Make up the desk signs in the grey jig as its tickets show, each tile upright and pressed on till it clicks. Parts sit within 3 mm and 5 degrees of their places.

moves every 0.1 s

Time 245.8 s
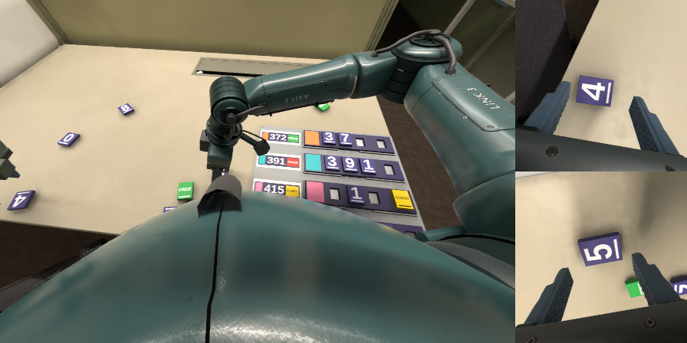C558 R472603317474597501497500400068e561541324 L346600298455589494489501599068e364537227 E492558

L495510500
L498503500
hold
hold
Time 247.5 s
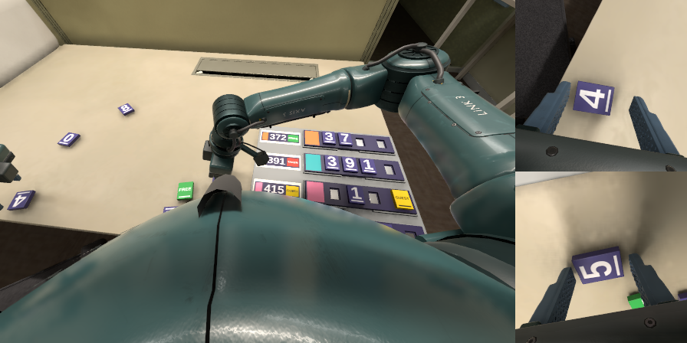C558 R472610316474597502494500400057e560545323 L345603298453588494487500599068e364538228 E492558

R500500500500500500460
R500500500500500500460
R500500500500500500490
R501499500500500500490
R501491500500500500490
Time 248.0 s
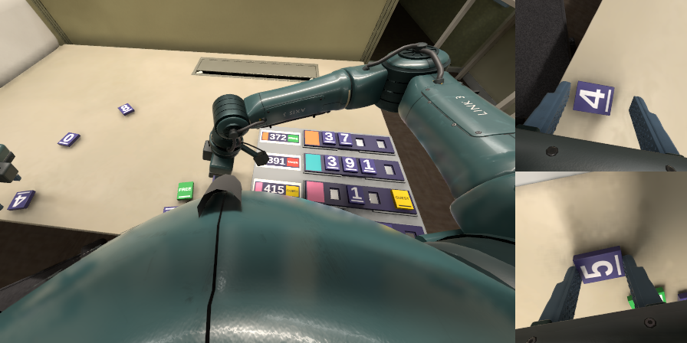C558 R472610316474597502495500400048e560545323 L345603298453588494487500599068e364538228 E492558

R503482501
R513474502e515483500
R526471504500501500500e529479498
R541477505 Le499499501
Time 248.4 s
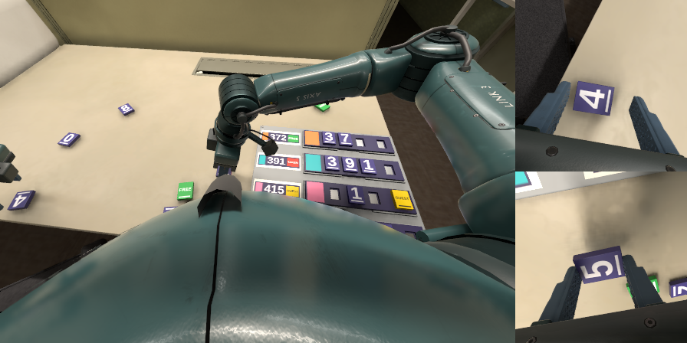C558 R478600317474596502494501400048e567538323 L345603298453588494487500599068e364538228 E492558

R551486504
R554493503499501500500
R555499501
R555500499
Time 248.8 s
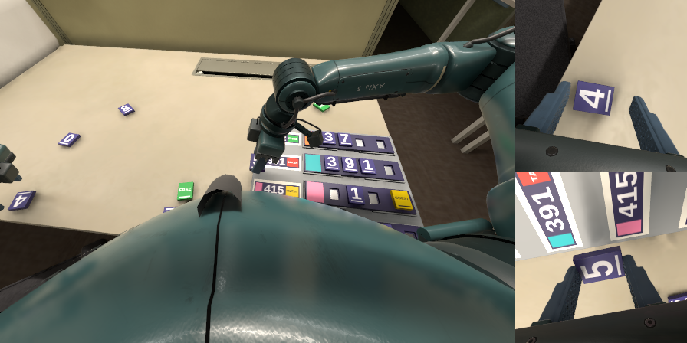C558 R501597318474596502493500400048e590536315 L345603298453588494487500599068e364538228 E492558

R556500496
R555500494500501499500
R555500493
R555500491500501499500
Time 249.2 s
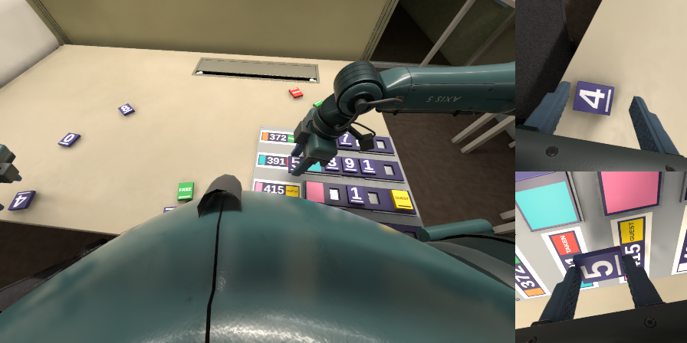C558 R522597316474596502492500400048e612536298 L345603298453588494487500599068e364538228 E492558

R554500489
R554500486
R554500485500501500500
R553500482
